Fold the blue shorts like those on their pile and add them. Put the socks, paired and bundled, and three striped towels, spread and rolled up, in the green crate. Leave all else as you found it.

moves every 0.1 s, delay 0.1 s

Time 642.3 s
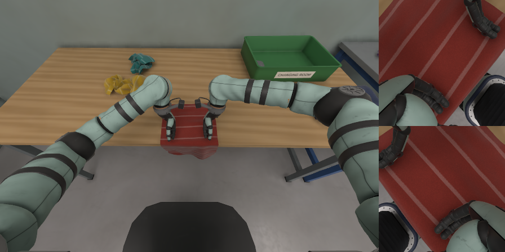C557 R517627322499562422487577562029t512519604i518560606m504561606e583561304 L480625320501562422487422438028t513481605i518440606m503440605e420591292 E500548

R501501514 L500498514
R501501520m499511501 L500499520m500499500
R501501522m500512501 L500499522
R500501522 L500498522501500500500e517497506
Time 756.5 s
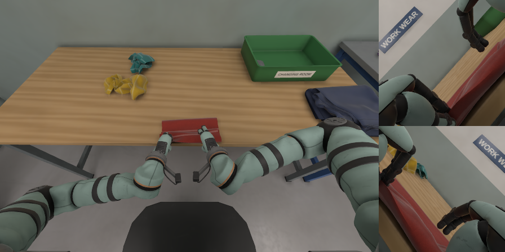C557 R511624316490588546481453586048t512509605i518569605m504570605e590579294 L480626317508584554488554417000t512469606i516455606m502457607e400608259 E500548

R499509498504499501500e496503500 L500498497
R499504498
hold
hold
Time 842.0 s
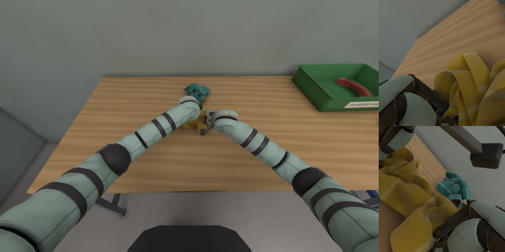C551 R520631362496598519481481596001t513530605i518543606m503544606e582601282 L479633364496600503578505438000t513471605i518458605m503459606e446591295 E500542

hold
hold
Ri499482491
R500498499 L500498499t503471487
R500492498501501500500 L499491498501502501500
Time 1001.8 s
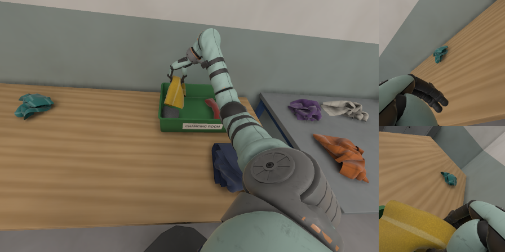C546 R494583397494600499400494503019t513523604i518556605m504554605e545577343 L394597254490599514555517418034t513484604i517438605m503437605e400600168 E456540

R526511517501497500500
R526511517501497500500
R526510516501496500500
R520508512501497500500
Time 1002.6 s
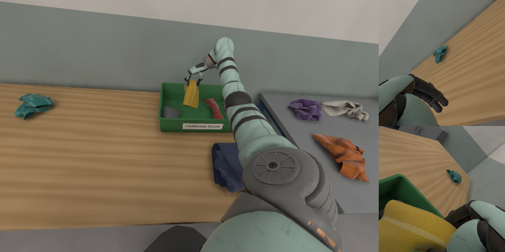C546 R512592410493600499400493494019t513523604i518556605m504554605e546568345 L394597254490599514555517418034t513484604i517438605m503437605e400600168 E456540

R500498498500501499500
hold
R500498499500500500500
hold
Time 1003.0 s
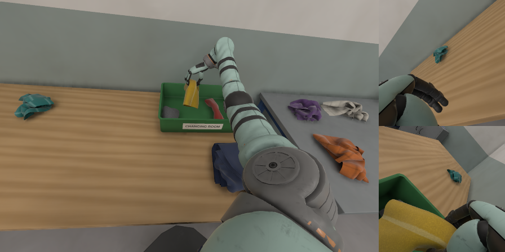C546 R512592410493600500400493494019t513523604i518556605m504554605e546568345 L394597254490599514555517418034t513484604i517438605m503437605e400600168 E456540

R500498498
hold
hold
hold
hold
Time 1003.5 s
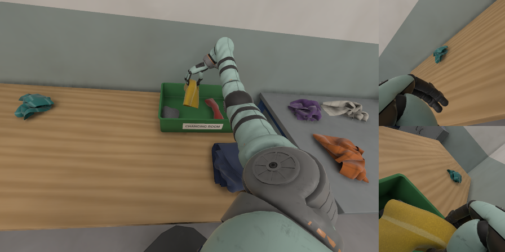C546 R512592410493600500400493494019t513523604i518556605m504554605e546568345 L394597254490599514555517418034t513484604i517438605m503437605e400600168 E456540

hold
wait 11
R501502498
R501507498
R501511498
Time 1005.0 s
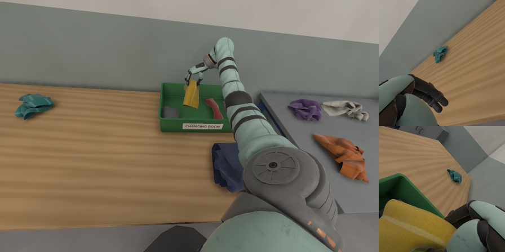C546 R512592410493600500400493494019t513523604i518556605m504554605e546568345 L394597254490599514555517418034t513484604i517438605m503437605e400600168 E456540

R501513498
R501514498
R502515498
R503515498
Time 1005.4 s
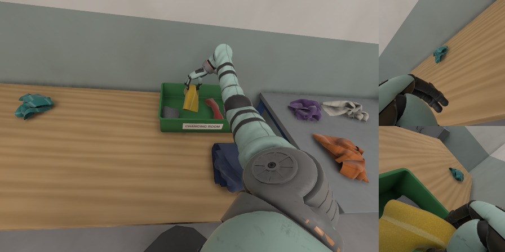C546 R513599410493600499400493494019t513523604i518556605m504554605e546572344 L394597254490599514555517418034t513484604i517438605m503437605e400600168 E456540

R503515498
R503514498
R503514498
R504515498501500499500
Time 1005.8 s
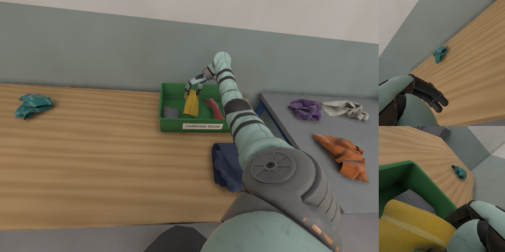C546 R514606410493600499400493494019t513523604i518556605m504554605e547575344 L394597254490599514555517418034t513484604i517438605m503437605e400600168 E456540

R505514498
R506513499500500499500
R508513499500500498500
R508512499
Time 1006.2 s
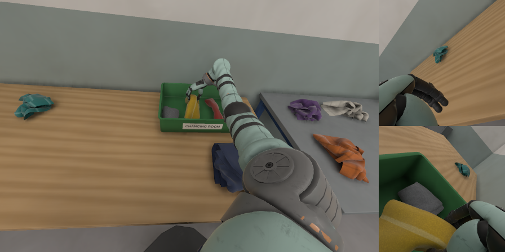C546 R516614410494600500400494494019t513523604i518556605m504554605e547577343 L394597254490599514555517418034t513484604i517438605m503437605e400600168 E456540

R509512499500500498500
R509512499
R510512499501500498500
R511511499
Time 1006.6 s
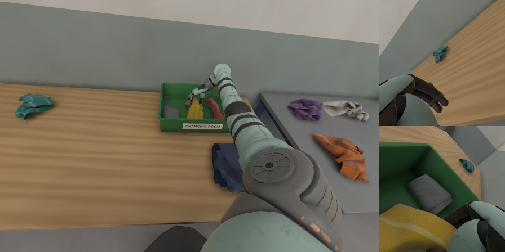C546 R520620410496600499400496494019t512523604i518556605m504554605e548576343 L394597254490599514555517418034t513484604i517438605m503437605e400600168 E456540

R511510498500500499500
R512509499500500498500
R512509499
R509506499
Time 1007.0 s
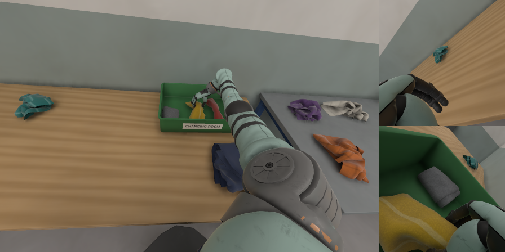C546 R525626411499600500400499494019t512523604i518556605m504554605e549575343 L394597254490599514555517418034t513484604i517438605m503437605e400600168 E456540

R507503498
R504500498500500499500
hold
hold
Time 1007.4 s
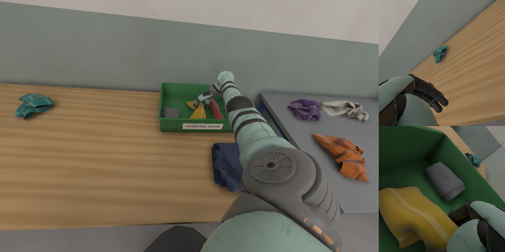C546 R528628411500600500400500494019t512523604i518556605m504554605e548571344 L394597254490599514555517418034t513484604i517438605m503437605e400600168 E456540

hold
hold
R501499497
R502500495
R503501494
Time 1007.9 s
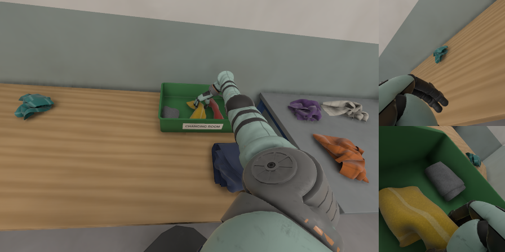C546 R528628411500600500400500494019t512523604i518556605m504554605e548571344 L394597254490599514555517418034t513484604i517438605m503437605e400600168 E456540

R504501493
R504501492
R503501492501501500500
R503501492
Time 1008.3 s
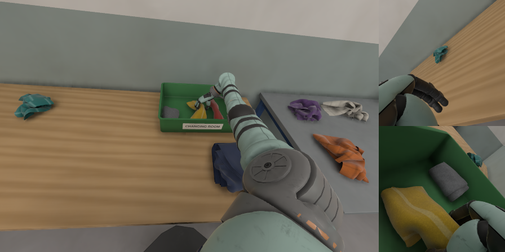C546 R530630409500600500400500494019t512523604i518556605m504554605e552579341 L394597254490599514555517418034t513484604i517438605m503437605e400600168 E456540

R503501491500500499500
R503500491
R502500492500500499500
R502501494500500498500
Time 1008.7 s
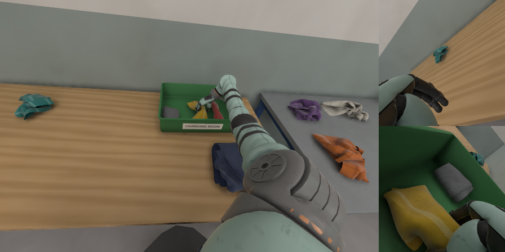C546 R531631406501600501400502494019t512523604i518556605m504554605e556586338 L394597254490599514555517418034t513484604i517438605m503437605e400600168 E456540

R503501497500500497500
R502500501500500497500
R500499505500500497500
R500499506
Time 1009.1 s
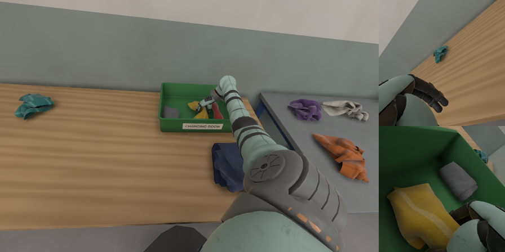C546 R532632405505600501400505494019t512523604i518556605m504554605e557587337 L394597254490599514555517418034t513484604i517438605m503437605e400600168 E456540

R499499506501500498500
R499498506501500497500
R499498506500500496500
R498499506500500496500
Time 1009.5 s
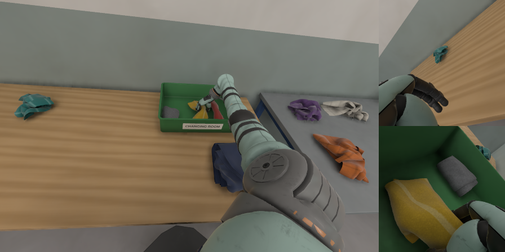C546 R532633408508600501401508494019t512523604i518556605m504554605e553581340 L394597254490599514555517418034t513484604i517438605m503437605e400600168 E456540

R496499505501500496500
R494499501501500493500
R494499498501500491500
R495499497501500493500
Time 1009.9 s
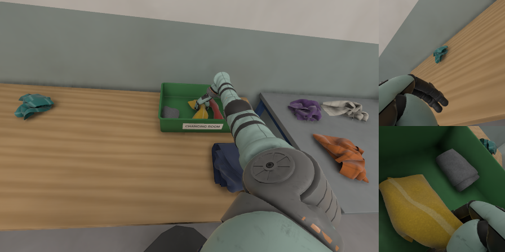C546 R531633411517599501402517494019t512523604i518556605m504554605e548575343 L394597254490599514555517418034t513484604i517438605m503437605e400600168 E456540

R497499496501500496500
R498499497
R499498498
hold
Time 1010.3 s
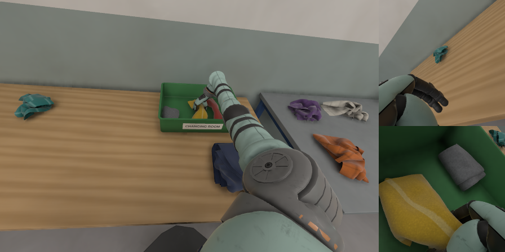C546 R529633411524597502403524495019t512523604i518556605m504554605e547579342 L394597254490599514555517418034t513484604i517438605m503437605e400600168 E456540

hold
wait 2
R500498497
R499498496
hold
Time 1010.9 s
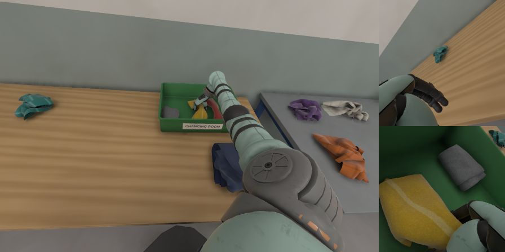C546 R529633410524597502403524495019t512523604i518556605m504554605e548579342 L394597254490599514555517418034t513484604i517438605m503437605e400600168 E456540

hold
hold
R500497499500500502500t500498501i500502501m500501501
R501497499500500503500t500490501i500510501m500510501
R501498498499500504500t500481501i500519501m500520501
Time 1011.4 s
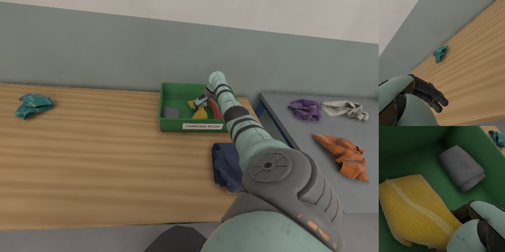C546 R529633410523597502403523494020t512523604i518556605m504554605e548580342 L394597254490599514555517418034t513484604i517438605m503437605e400600168 E456540

R500498498499500505500t500479500i500521500m500522500
R500499498500500504500i500519499m500516499
R501500498500500504500i500515498m500509499
R501500499500500504500i500511497
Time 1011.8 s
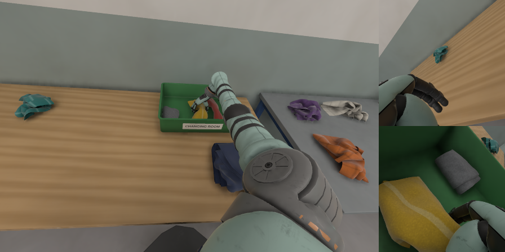C546 R529633410516599501401516494060t512503605i518575606m504575606e548579342 L394597254490599514555517418034t513484604i517438605m503437605e400601169 E456540

R501499499500500504500m500503500
R501498498499500504500i500499500
R500497498499500504500i500495501
R500492498500500504500i500494502
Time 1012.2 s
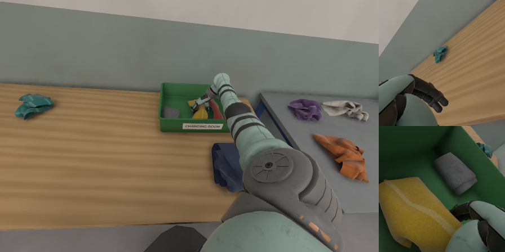C546 R529633410509600500401509494070t512500605i518585604m504579605e548577343 L394597254490599514555517418034t513484604i517438605m503437605e400600168 E456540

R500485498500500504500m500499500
R500479497500500504500
R500475497500500504500
R500474496
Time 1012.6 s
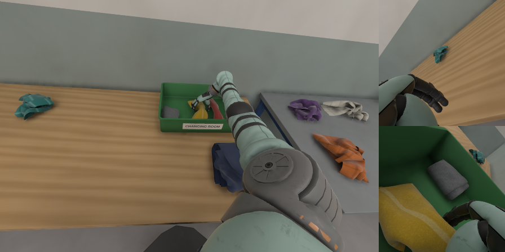C546 R528628410503600500400503494067t512500605i518579606m504579605e550577342 L394597254490599514555517418034t513484604i517438605m503437605e400600168 E456540

R500473496500500500500
R500474495500500499500
R500474495500500498500
R501473495
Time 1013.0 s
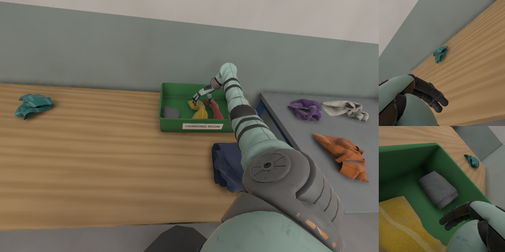C546 R528617409503600500400503494067t512500605i518579606m504579605e553578341 L394597254490599514555517418034t513484604i517438605m503437605e400600168 E456540

R501473494500500498500
R502474494
R502475494500499498500
R502480494
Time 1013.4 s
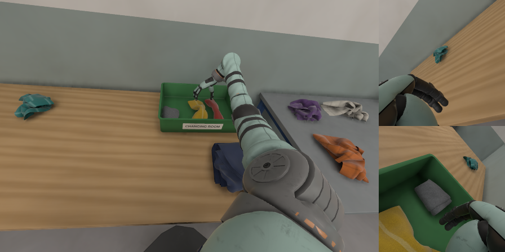C546 R529606407506600501400506494067t512500605i518579606m504579605e556577341 L394597254490599514555517418034t513484604i517438605m503437605e400600168 E456540

R501486495
R501492497
hold
hold
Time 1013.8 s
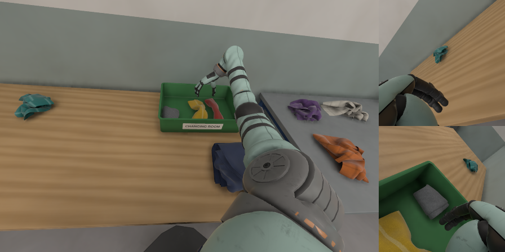C546 R529600406507600501400507493067t512500605i518579606m504579605e557576342 L394597254490599514555517418034t513484604i517438605m503437605e400600168 E456540

R495498495t500501500i500499500m500497500e495505500
R489497491499501500500t500506500i500493500m500492500
R483498488499501501500t500510500i500489500m500488500
R478499485499500501500t500510500i500489500m500488500
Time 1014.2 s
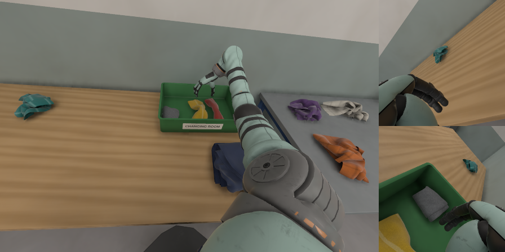C546 R527600404507600500400507494063t512501605i518577606m504576605e556577341 L394597254490599514555517418034t513484604i517438605m503437605e400600168 E456540

R477499483499500501500t500509500i500490500m500488500
R477499483499500502500t500509500i500488500m500488500
R478499484498500502500t500509500i500488500m500489500
R478499484498500502500t500510500i500494500m500495500
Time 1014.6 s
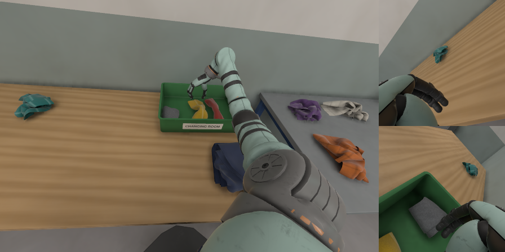C546 R517600398506600499400506494038t512512605i517563606m504561605e557583339 L394597254490599514555517418034t513484604i517438605m503437605e400600168 E456540

R478499484498500502500i500497500e492511497
R478499484499500502500t501504499i500495499m500497499
R477500484499500502500t500502500i500497500m500498500
R478500484498500502500t500502499i500498499m500499500
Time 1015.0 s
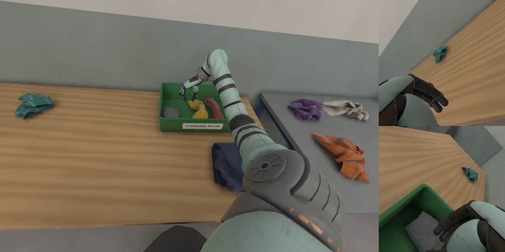C546 R507600391503600497400503494022t513521605i517556606m504555605e554587337 L394597253491599514555517418034t513484604i517438605m503437605e400600168 E456540

R478501484498500502500t500506499i500497499m500499500
R479503484498500502500t500501500i500499500m499500500
R480508485498500501500t500504499i500498499m500499499e488512494
R483513486t500500501i500502500m499500500e487514492
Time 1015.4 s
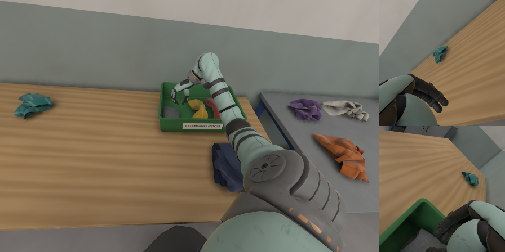C546 R497602385501600494400501494015t513525604i517552605m504554605e552591336 L394597253490599514555517418034t513484604i517438605m503437605e400600168 E456540

R484517488498500500500i500502500m500500501
R486518489i500502501m500500501
R490515491
R494510494
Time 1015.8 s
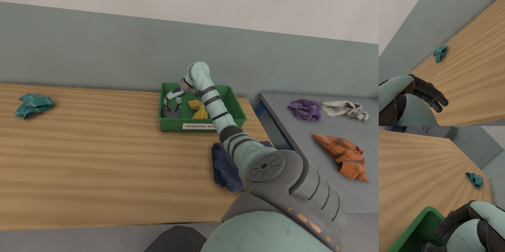C546 R490609380501600492400501494016t513525605i517554605m503554606e547597332 L394597254490599514555517418034t513484604i517438605m503437605e400600168 E456540

R497504497499500500500
hold
hold
R501498499
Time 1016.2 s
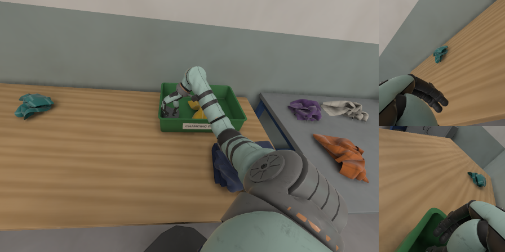C546 R488612378501600491400501494016t513525605i517554605m503553606e546599331 L394597254490599514555517418034t513484604i517438605m503437605e400600168 E456540

hold
hold
hold
R501499500
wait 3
Re505497502
